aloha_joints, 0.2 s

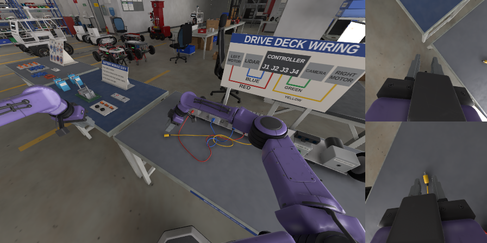R joints 92 21 82 64 -41 -72 -29, 628 -8 876, 5 54 -84, 100 -9 0, 30. L joints 144 52 33 93 -51 -69 44, 604 362 982, 40 -1 -91, -1 -100 1, 30. Torso joints 657. Base. Camera 132 -13 1378, 72 -12 -68, -16 -99 0
[2.519, 0.908, 0.575, 1.617, -0.888, -1.198, 0.766, 0.32, 1.610, 0.370, 1.437, 1.117, -0.711, -1.261, -0.514, 0.32, 0.657, 0.000, 0.000, 0.000]

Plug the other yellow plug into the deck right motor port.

[2.518, 0.907, 0.576, 1.616, -0.887, -1.197, 0.766, 0.32, 1.609, 0.373, 1.435, 1.123, -0.717, -1.252, -0.512, 0.32, 0.657, 0.000, 0.000, 0.000]
